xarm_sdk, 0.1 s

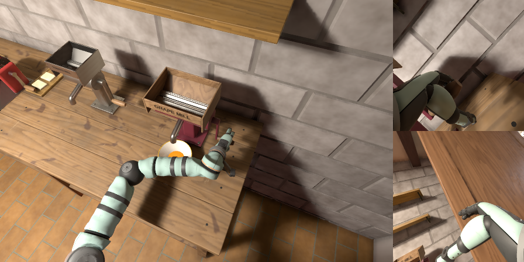R 342 -108 414, 23 97 -5, 89 -19 42, 81, tips 13 -10 103, 18 89 104, 3 90 105. L 719 462 91, 40 37 -84, -62 -57 -55, 56, tips 12 -5 105, 18 -73 105, 3 -73 105. Camera 420 69 908, 20 51 -84, 92 -39 -2
right.set_servo_cartesian([341.9, -107.6, 414.3, 96.5, -65.2, 160.5])
right.set_gripper_position(850)
right.move_thumb(12.6, -10.3, 103.3)
right.move_index(17.8, 89.0, 104.3)
right.move_middle(3.4, 89.6, 105.3)
left.set_servo_cartesian([719.1, 461.9, 91.3, -146.9, 0.0, -47.3])
left.set_gripper_position(587)
left.move_thumb(12.4, -5.0, 104.8)
left.move_index(17.8, -73.1, 105.5)
left.move_middle(2.9, -73.3, 105.2)

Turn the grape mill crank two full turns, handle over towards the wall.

right.set_servo_cartesian([342.2, -107.7, 414.1, 96.5, -65.2, 160.5])
left.set_servo_cartesian([719.4, 461.7, 90.5, -147.0, 0.1, -47.3])
left.move_index(17.7, -72.8, 105.5)
